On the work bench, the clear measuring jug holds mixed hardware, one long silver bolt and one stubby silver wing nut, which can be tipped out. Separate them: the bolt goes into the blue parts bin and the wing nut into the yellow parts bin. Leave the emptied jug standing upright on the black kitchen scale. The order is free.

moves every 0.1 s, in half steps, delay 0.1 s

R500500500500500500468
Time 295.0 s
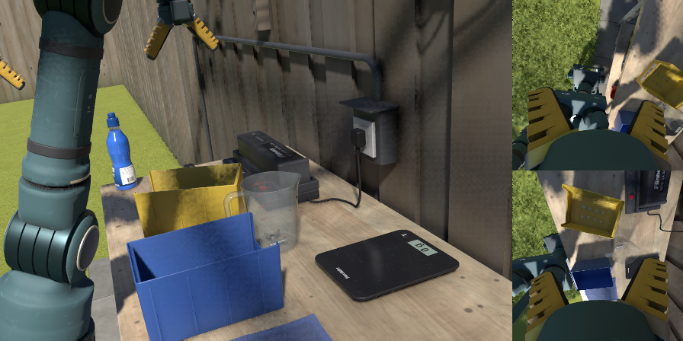C520 R460521504500600500594500534087e442490423 L356529503500600500594500534087e323494426

R502506496500506500500
R505514490500514500500
R510522481500524500500
R514530477500532500500
R514534475500536500500
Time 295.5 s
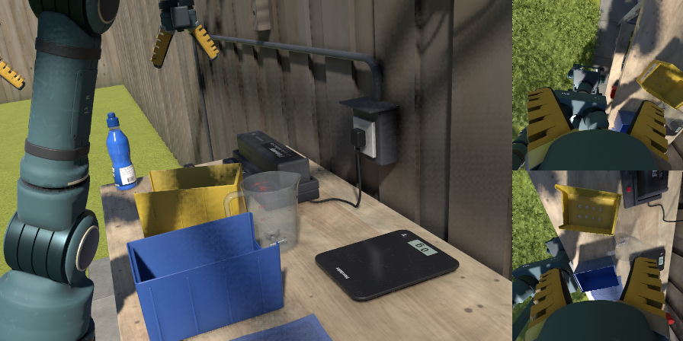C520 R462525501500600500598500521067e442489420 L356530503500600500594500534087e323494426

R514536475500538500500
R514536473500538500500
R514536475500536500500
R514536475500536500500
R514538477500536500500
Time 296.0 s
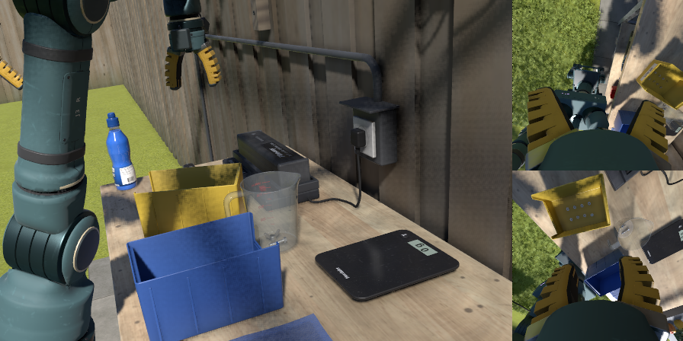C520 R466535494500600500599500486056e440489414 L356529503500600500594500534087e323494426

R514538475500536500500
R514540475500538500500
R514542475500538500500
R514542477500536500500
R512540477500536500500
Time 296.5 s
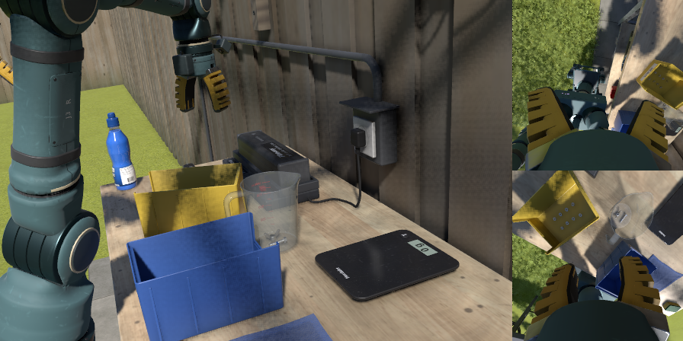C520 R469546487500600500588500453056e438489409 L356529503500600500594500534087e323494426

R512544477500538500500
R512546477500536500500
R512548477500536500500
R512550479500536500500
R512554481500538500500
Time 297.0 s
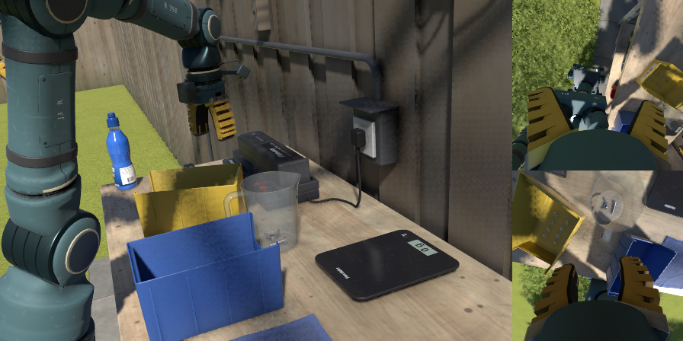C520 R473559481500600500566500425056e436488408 L356529503500600500594500534087e323494426

R511560483500538500500
R509566483500536500500
R507564487500532500500
R503556492500526500500
R502540496500516500500
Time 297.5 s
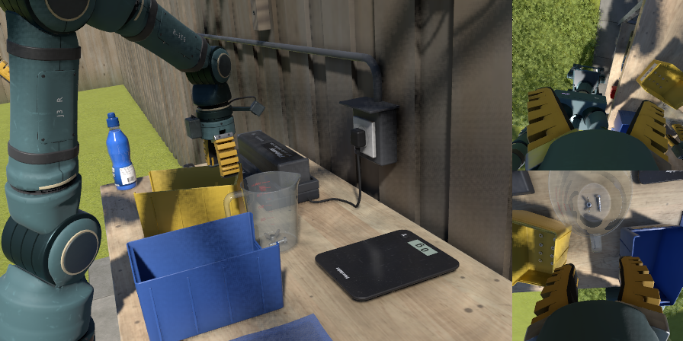C520 R475575477500600500539500408056e436488412 L356529503500600500594500534087e323494426

R500522498
R500508500500502498500
hold
R500500500500500500500
hold
hold
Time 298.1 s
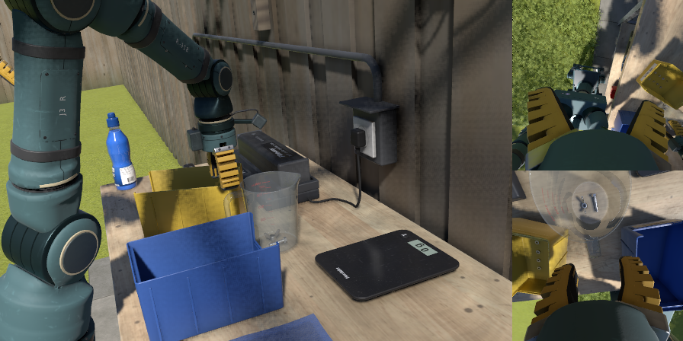C520 R475580476500600500533500406056e437488414 L356530503500600500594500534087e323494426

R500512502
R502532504
R504556506
R504570506
R502566504
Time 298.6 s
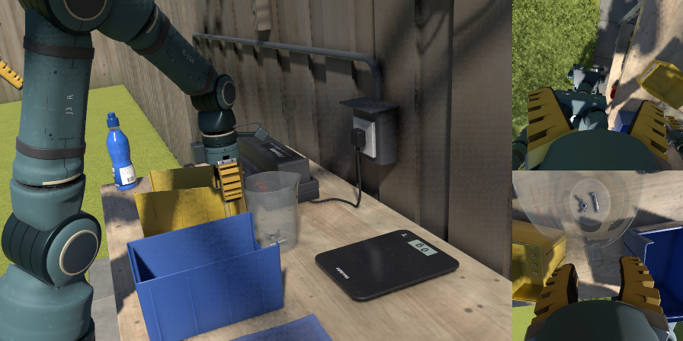C520 R476588477500600500534500406056e439489418 L356529503500600500594500534087e323494426

R500550500
R500528500
hold
hold
hold
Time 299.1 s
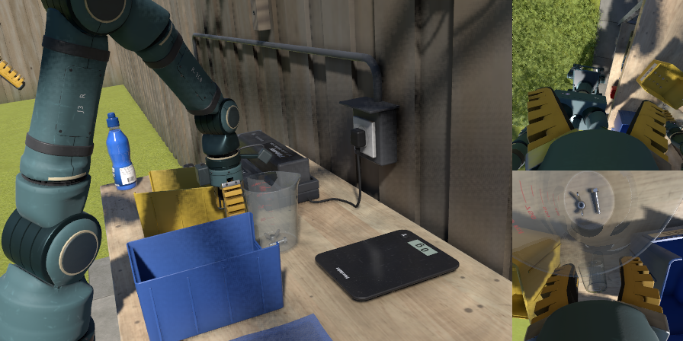C520 R476598477500600500533500406056e444490426 L356529503500600500594500534087e323494426

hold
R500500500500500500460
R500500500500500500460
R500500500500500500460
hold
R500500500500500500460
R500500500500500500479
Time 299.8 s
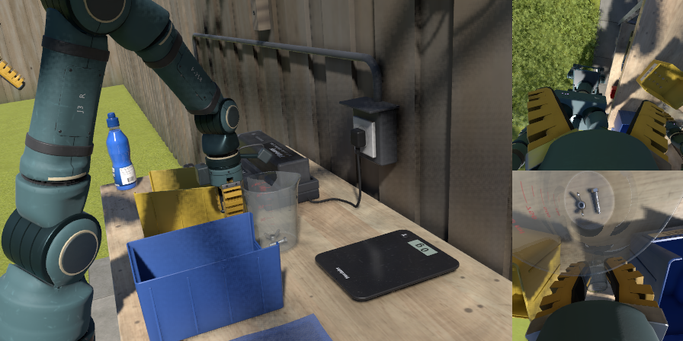C520 R476598477500600500534500406021e443490426 L356529503500600500594500534087e323494426

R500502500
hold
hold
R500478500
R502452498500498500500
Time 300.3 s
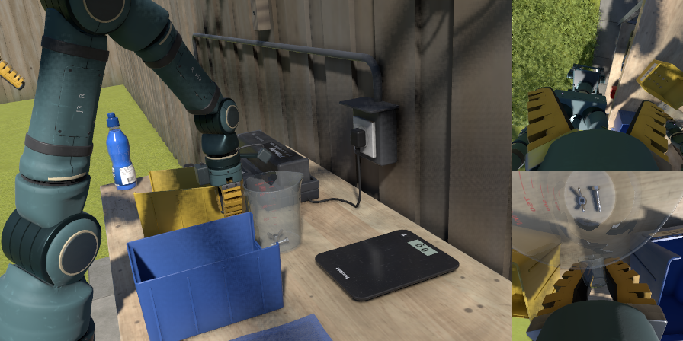C520 R476597477500600500533500406012e443490426 L356530503500600500594500534087e323494426

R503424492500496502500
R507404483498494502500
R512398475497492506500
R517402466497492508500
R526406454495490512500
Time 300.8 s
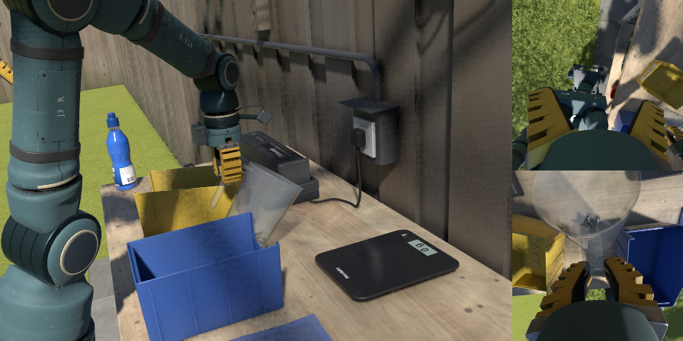C520 R478574473496600498538500408019e437488413 L356529503500600500594500534087e323494426

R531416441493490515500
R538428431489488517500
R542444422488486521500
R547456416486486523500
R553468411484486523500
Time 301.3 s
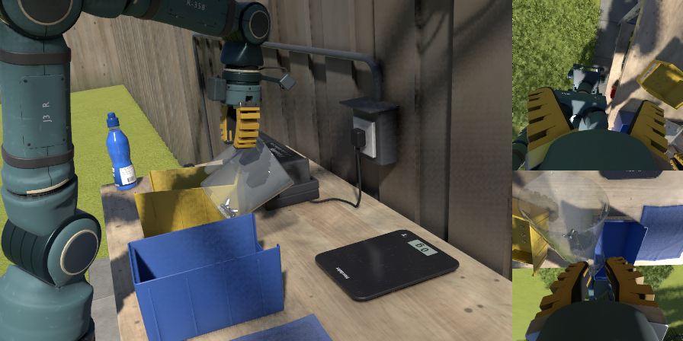C520 R487554455481598490548501412019e434488405 L356530503500600500594500534087e323494426

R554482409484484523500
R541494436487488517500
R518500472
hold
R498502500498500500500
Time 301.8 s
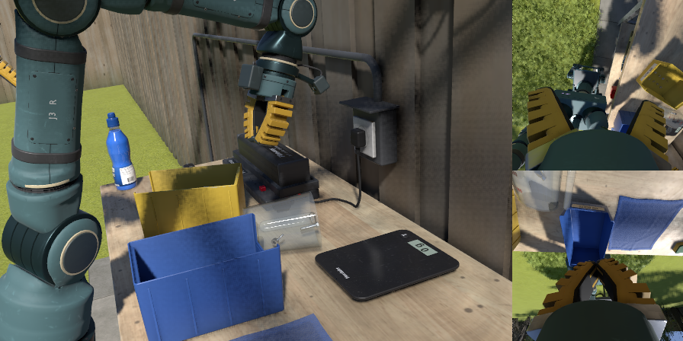C520 R497551439468592479556500417000e439489411 L356530503500600500594500534087e323494426

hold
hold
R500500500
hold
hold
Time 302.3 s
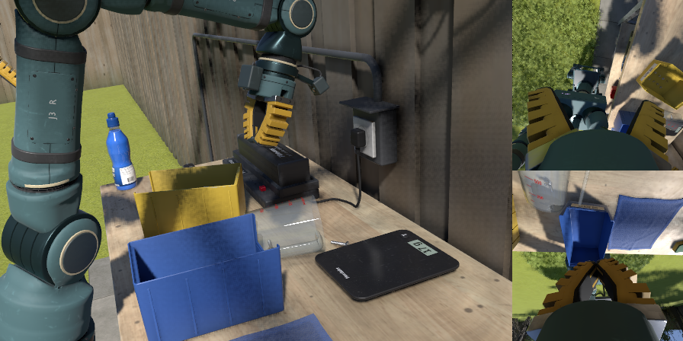C520 R497551439468592478556500417000e439489411 L356529503500600500594500534087e323494426

R502504502502490500528
R504506504502480498500
R504510504502470496500
R506512505502464496500
R506512505502464496500
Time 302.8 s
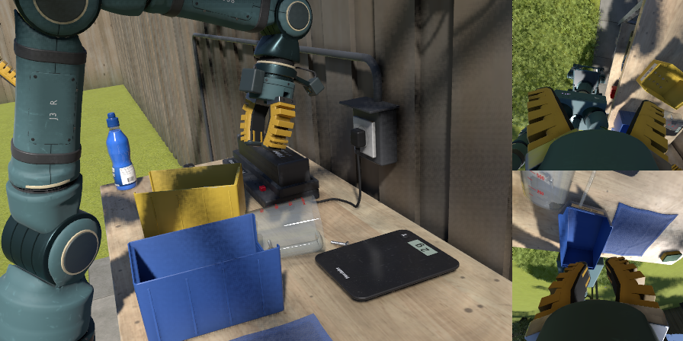C520 R497552440474593474570500428029e439489410 L356529503500600500594500534087e323494426

R506512505504462496500
R506512505504462496500
R506514505504462496500
R506514505504462496500
R508514505504462498500
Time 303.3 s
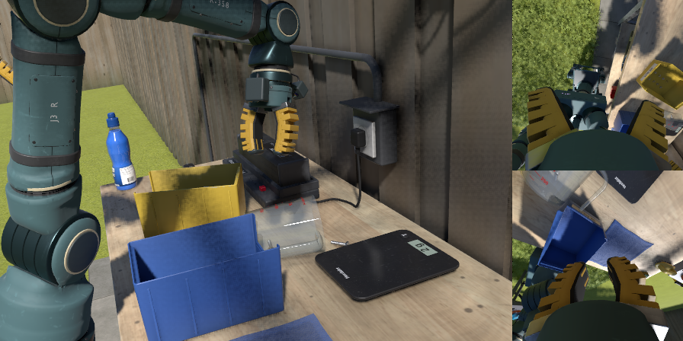C520 R499556441488595470590498457029e439489408 L356529503500600500594500534087e323494426

R506514505504462498500
R506514505506462497500
R506514503506462497500
R506516503504464498500
R506518505504462498500
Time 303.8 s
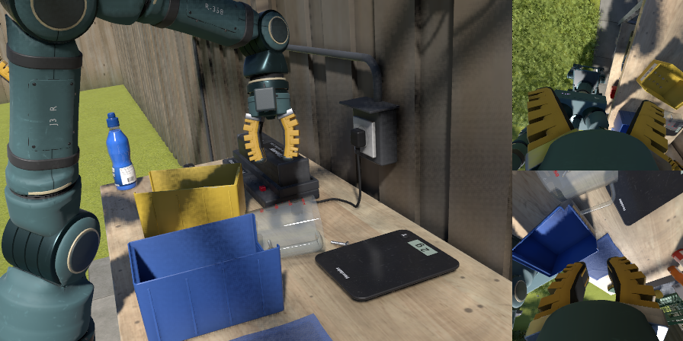C520 R501560442500596472600497492029e439490404 L356529503500600500594500534087e323494426

R507516507506462499500
R506516505506462499500
R506516503506462499500
R504518504506462499500
R506520505506462499500
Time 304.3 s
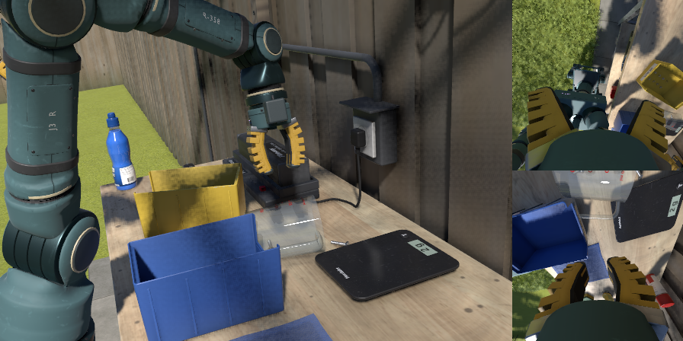C520 R503565444510597479596496528029e440491399 L356529503500600500594500534087e323494426

R506520505504462500500
R506520505504462502500
R504520506504462502500
R504520504506462501500
R506522503506462501500
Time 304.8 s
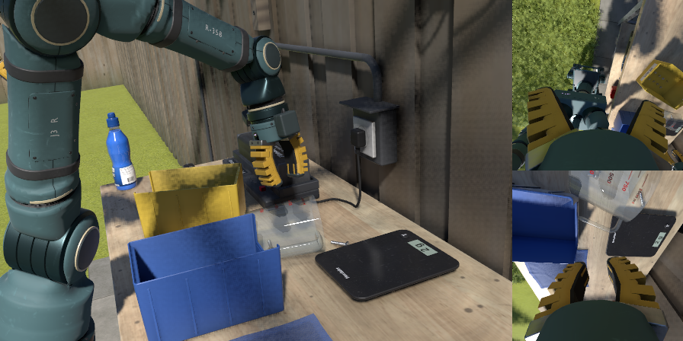C520 R504570445515598487580495560029e442493395 L356529503500600500594500534087e323494426

R506524503504462502500
R504524506504462502500
R504526506504462504500
R504528504504462504500
R504528504504462504500
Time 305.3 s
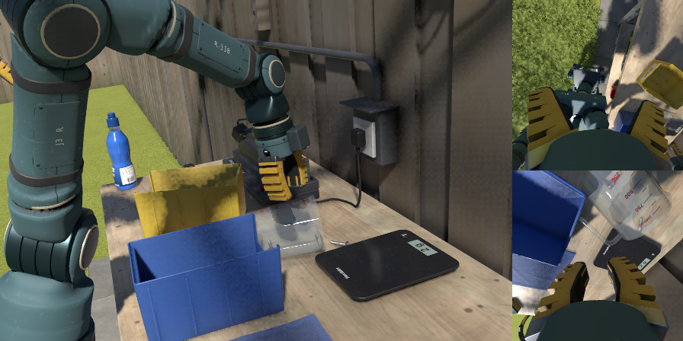C520 R506577447515599497554494584029e446495390 L356529503500600500594500534087e323494426

R504530504504462504500
R504532504502464504500
R504536502502462504500
R502540504502462504500
R502544502502462504500
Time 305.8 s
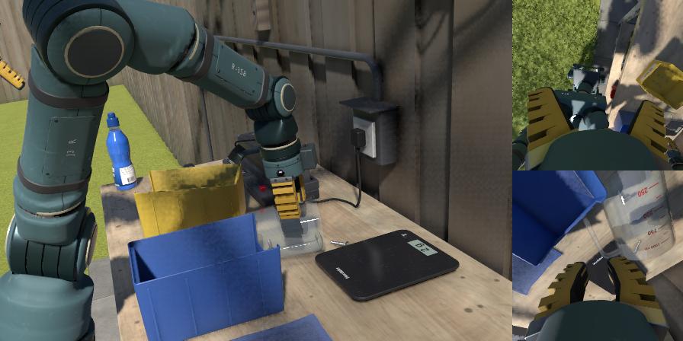C520 R507586447511599505520493598029e453500386 L356530503500600500594500534087e323494426

R502546502502464504500
R502542502502470504500
R500534500500476504500
R500520500500486502500
R500508500
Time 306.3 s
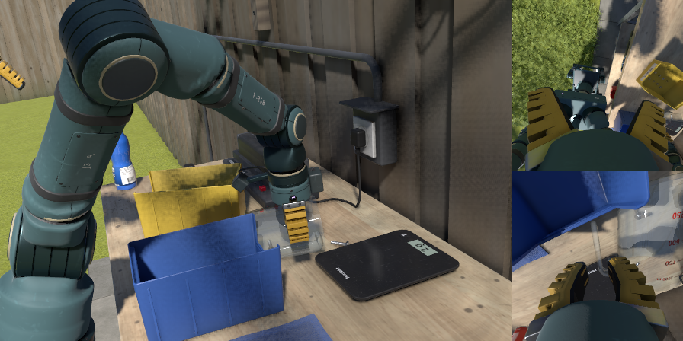C520 R507597448505599509492492599029e462506384 L356529503500600500594500534087e323494426

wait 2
R500500500
hold
R500502500
R500508502
R498518504
R498528504
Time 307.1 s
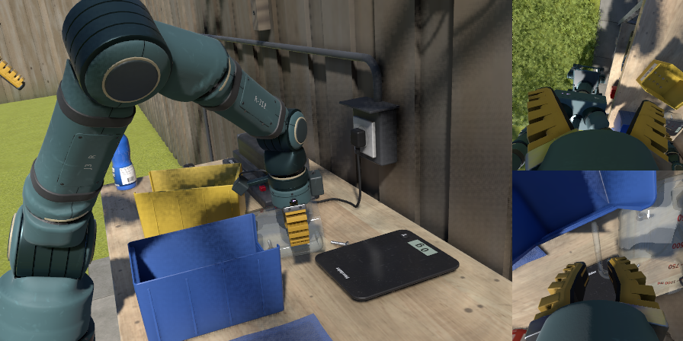C520 R507599448505599509492491599029e463507384 L356529503500600500594500534087e323494426

R500532504
R500532504
R500530504
R500526504
R502518502
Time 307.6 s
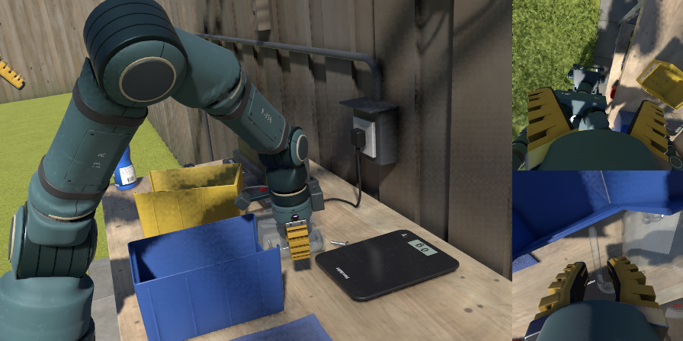C520 R507607449505599509492491599029e467508388 L356529503500600500594500534087e323494426

R500508500
R500502500
hold
hold
R500500500500500500470
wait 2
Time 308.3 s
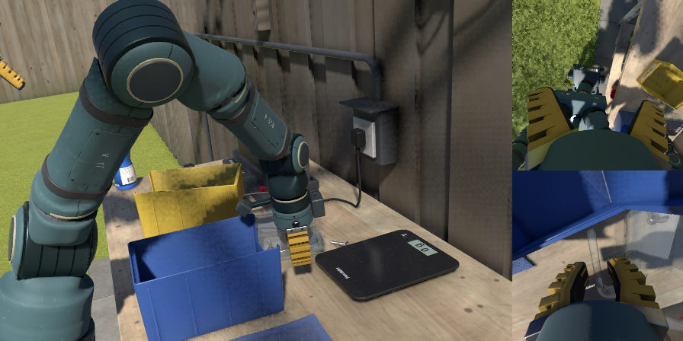C520 R507609449505599509492491599029e468509389 L356529503500600500594500534087e323494426

hold
hold
hold
hold
hold
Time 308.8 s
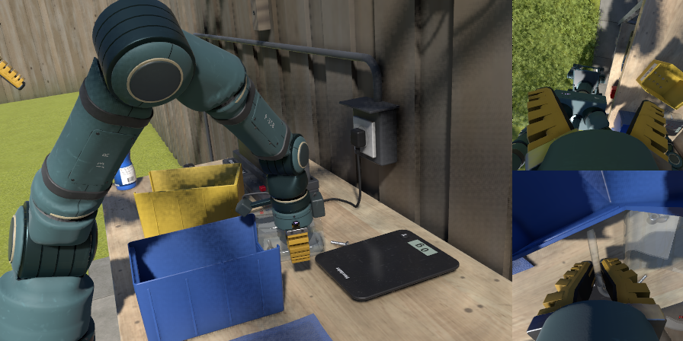C520 R507609449505599509492491599006e468509389 L356529503500600500594500534087e323494426

R503490506500498500500
R503480514500496500500
R506476528500492502500
R510476541500490504500
R514482551499488512500
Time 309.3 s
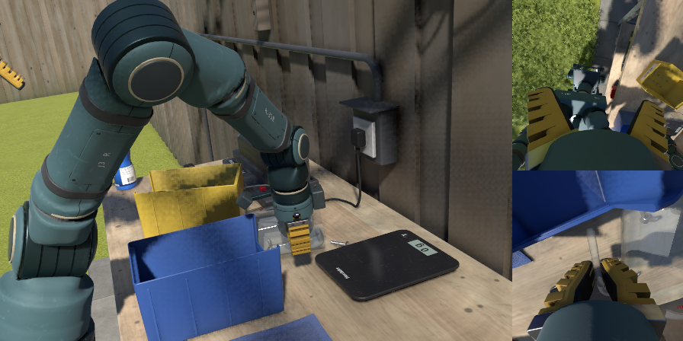C520 R508606453505599509489491599006e468509390 L356529503500600500594500534087e323494426

R514490551498488522500
R516494541498490524500
R514494527498494522500
R511496515498496520500
R509496509497498516500
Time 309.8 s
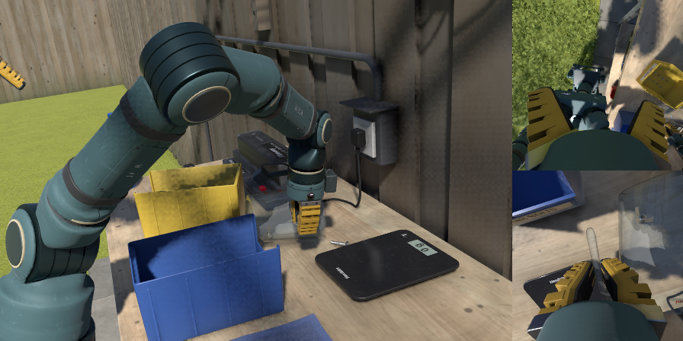C520 R512603464487599506481491598007e480518395 L356530503500600500594500534087e323494426

R510498505497500514500
R510498505497498514500
R508498505497498516500
R508498505497500516500
R508498503497500512500
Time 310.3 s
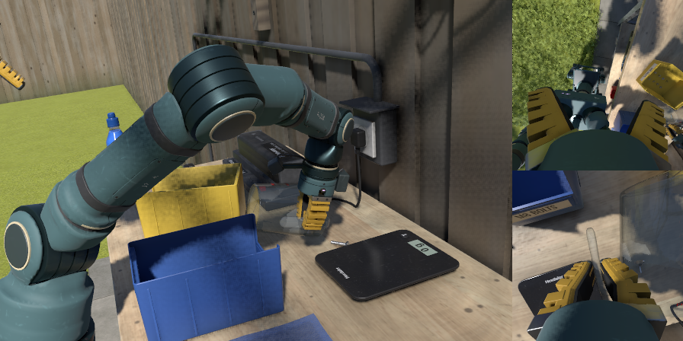C520 R515602466472596503481491598006e486525398 L356529503500600500594500534087e323494426

R506498501499500510500
hold
hold
hold
R500478498501502494500
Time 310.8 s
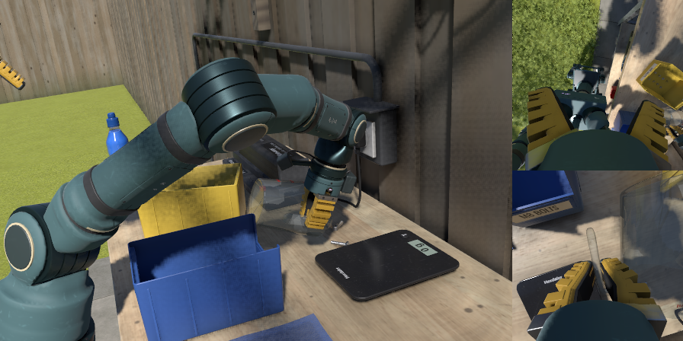C520 R516602466465594502482491598006e489528399 L356529503500600500594500534087e323494426

R497456494503504486500
R495444486504512478500
R494446480506518473500
R496454476504520472500
R496466476504522472500
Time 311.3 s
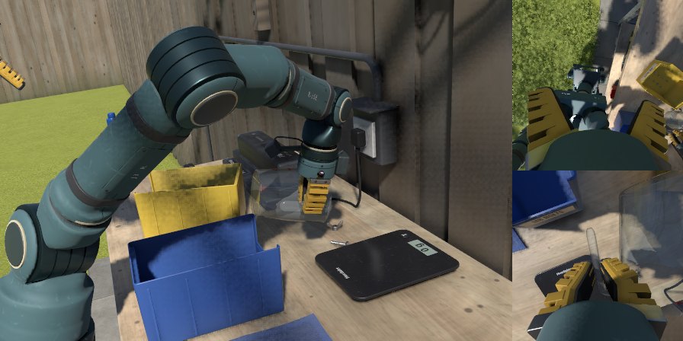C520 R515592463481598506488491599007e479516395 L356529503500600500594500534087e323494427

R496472476502524474500
R496476476500526474500
R496480478500526474500
R496484480498526476500
R496486480498526476500
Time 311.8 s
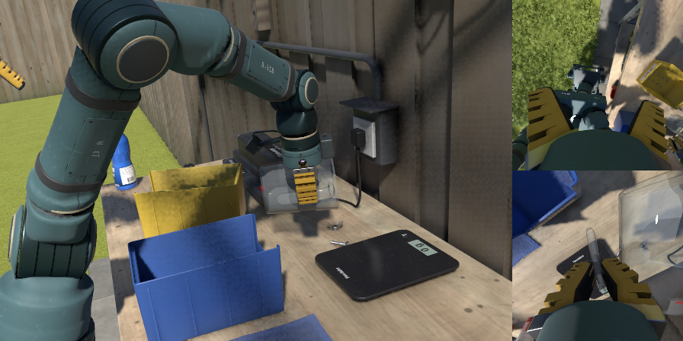C520 R514584457508599508509492599007e461503393 L356529503500600500594500534087e323494426

R496488480496526476500
R496488480494526474500
R497490484492526477500
R499492486492526477500
R499492486490526475500
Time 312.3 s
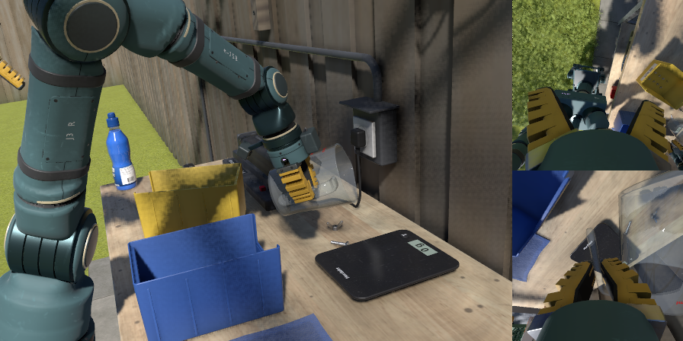C520 R513581452532595497532492594007e449495397 L356529503500600500594500534087e323494426

R499492486488526475500
R499494488488524477500
R501496488486524477500
R501496488486526477500
R503498490484526477500
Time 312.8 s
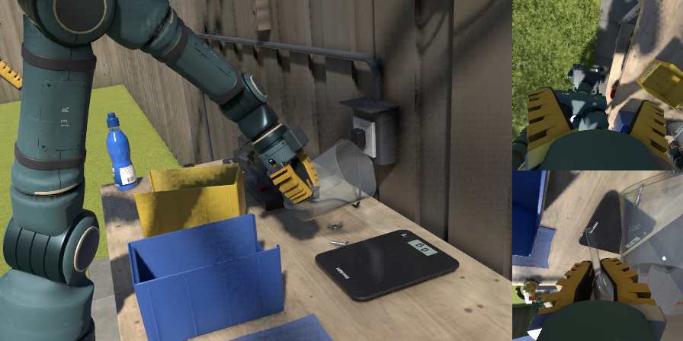C520 R513580448549584477552493585006e444491407 L356529503500600500594500534087e323494426

R503500490482524479500
R505500492480522480500
R505500492480522480500
R507504491480524480500
R507506493478524480500
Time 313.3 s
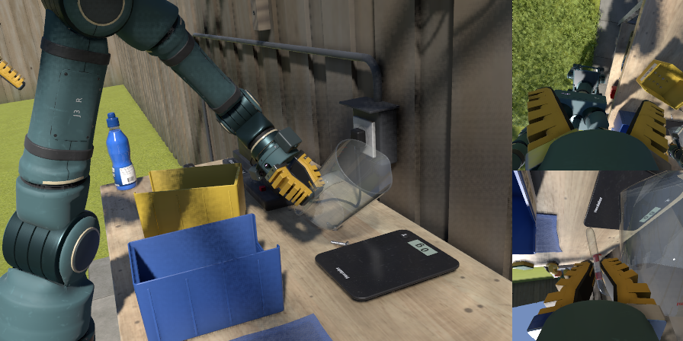C520 R514579445556567451569495572006e446491421 L356529503500600500594500534087e323494426

R509506493476522482500
R509508491475522484500
R509510491475522484500
R511512493475522484500
R512514497475520486500
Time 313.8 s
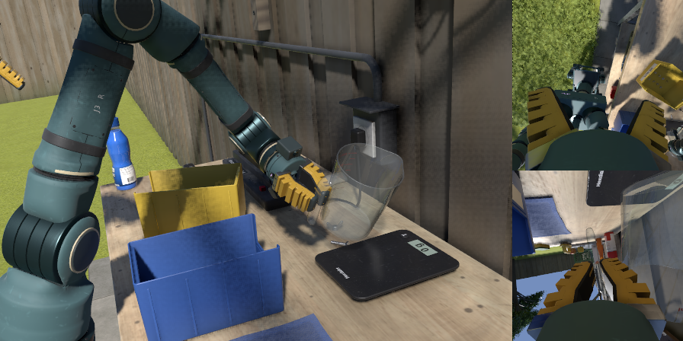C520 R517582443552543427582497557006e451497442 L356529503500600500594500534087e323494426

R510516497473520486500
R510520497473522486500
R512522497473522488500
R510526499473522490500
R508528501475520492500
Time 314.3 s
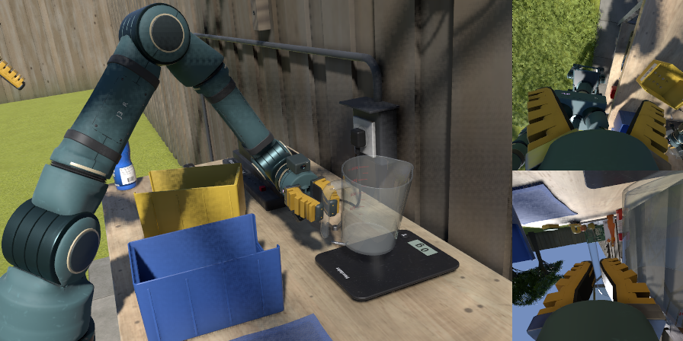C520 R520587442539517409592499539006e457510463 L356530503500600500594500534087e323494426

R504524502481516494500
R502520502488512495500
R502512500494506499500
R500506500
hold
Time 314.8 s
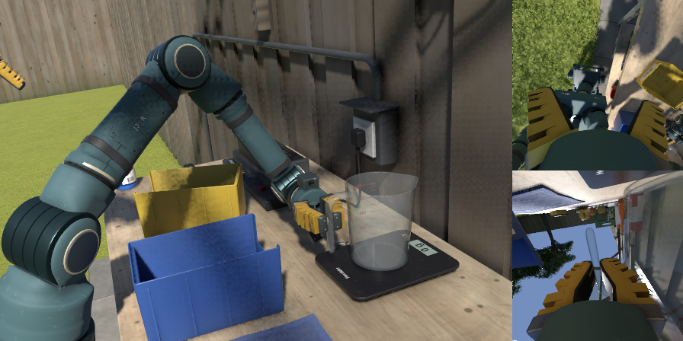C520 R522593443527500404596500527006e462524475 L356530503500600500594500534087e323494426

hold
hold
R502506496500500496500
R503512490501500494500
R505518490501500494500
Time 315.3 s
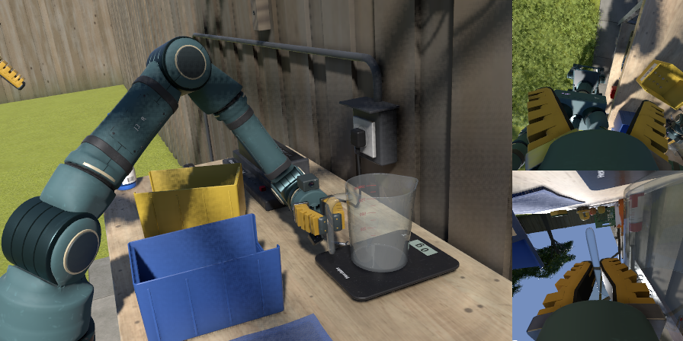C520 R521594442527500404596500527006e462524475 L356529503500600500594500534087e323494426

R503520492501500494500
R502516496
R500510498
R500506500
hold
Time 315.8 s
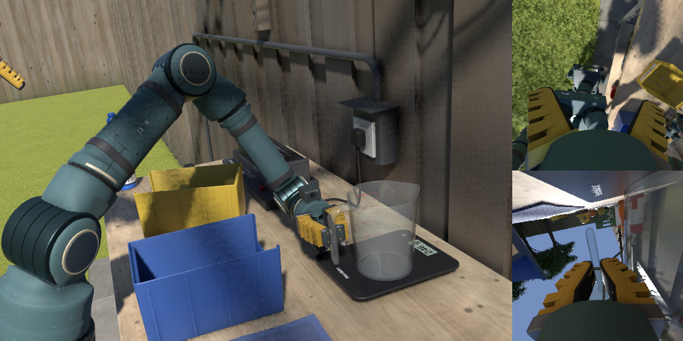C520 R522598440527500404596495527006e464527476 L356529503500600500594500534087e323494426

hold
R500504502500500502522
R500502502
hold
R498502500
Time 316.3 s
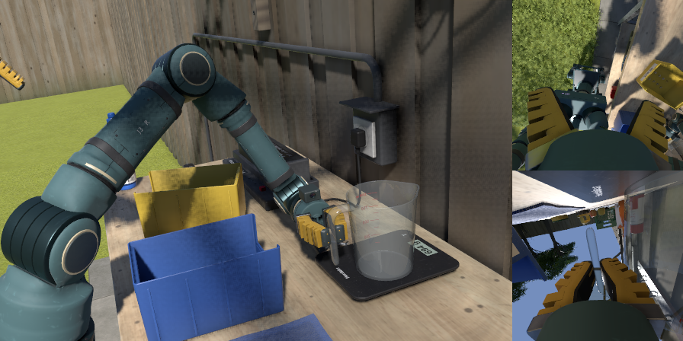C520 R522598440527500404596495527006e464527476 L356530503500600500594500534087e323494426

hold
R494500503
R490500521502502500500
R486502543504504498500
R483500560511512491500
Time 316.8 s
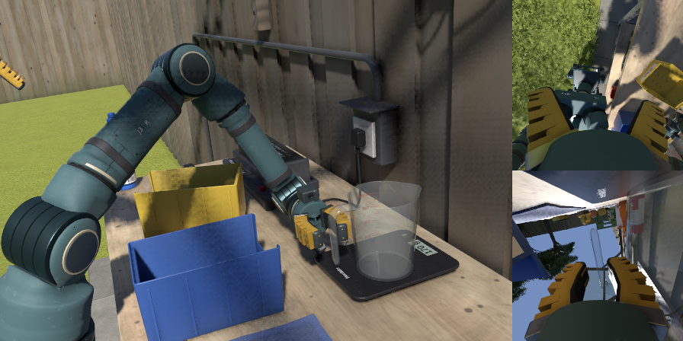C520 R521598442526501404596495526029e463527477 L356529503500600500594500534087e323494426

R484498566521518486500
R485498557525522484500
R488498543523524484500
R491498537523524484500
R495498533525522482500
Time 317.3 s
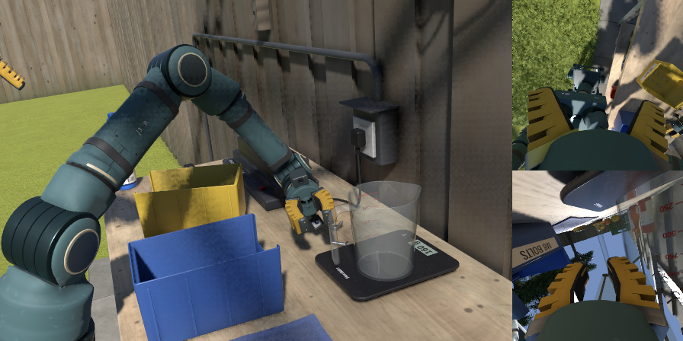C520 R517598457511515402598480508029e461528478 L356529503500600500594500534087e323494426

R496498528525522482500
R496500528525524484500
R498500528525522484500
R500500528525522484500
R502502526523522484500
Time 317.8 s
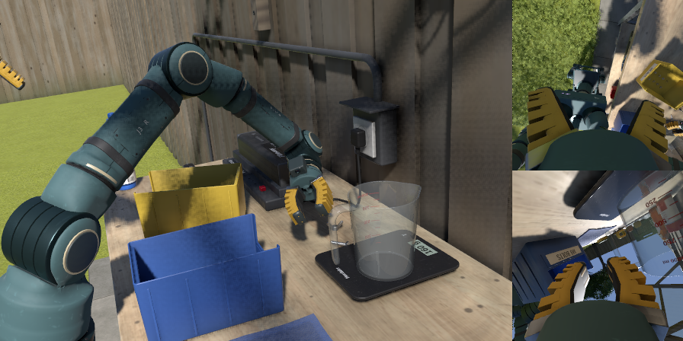C520 R516597466495537407592466481029e462526477 L356529503500600500594500534087e323494426

R502504526523524484500
R504504526525524484500
R504504526525522484500
R506504526525522484500
R506504526525522482500
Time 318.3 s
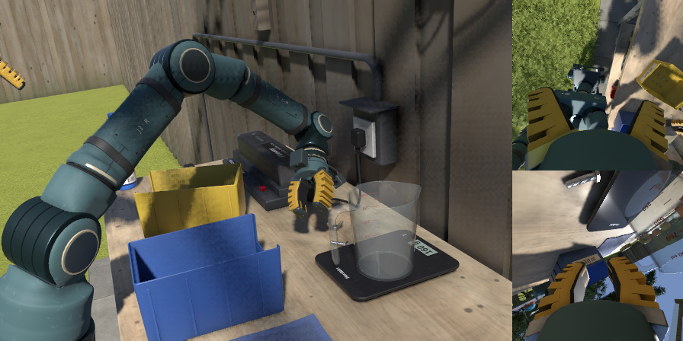C520 R516598473483558420579460454029e464525474 L356529503500600500594500534087e323494426

R508506525525522482500
R508506525525522484500
R508506527527524484500
R508506525525524484500
R510508523525522484500
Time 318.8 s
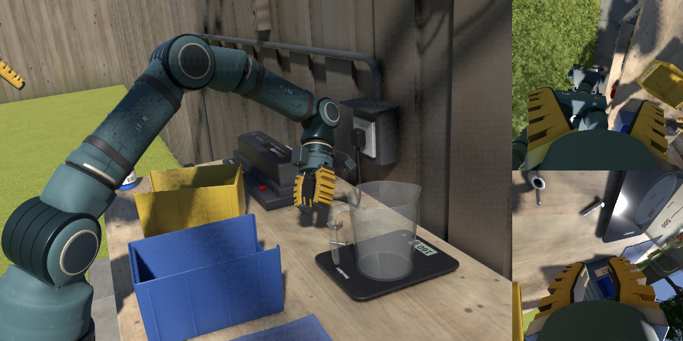C520 R518600480480578440560462430029e465522471 L356529503500600500594500534087e323494426

R510508523525522484500
R510510525525524482500
R510510525525522482500
R510512523525522484500
R512516523525522484500
